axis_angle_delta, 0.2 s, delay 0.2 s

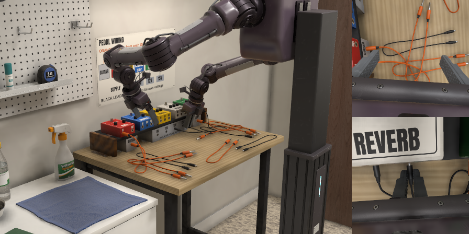R 549 -131 39, 31 0 -95, 1 -100 0, 10. L 444 266 184, -10 -46 -88, -98 21 0, 110. Base. Camera -834 1639 741, 61 -74 -28, -77 -64 1

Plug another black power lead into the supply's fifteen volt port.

right position: 1.2 0.1 0.1; rotation: -0.16 -0.99 0.00 0.7; gripper: 0.0
left position: 0.0 0.0 0.0
base: 0.0 0.0 0.0
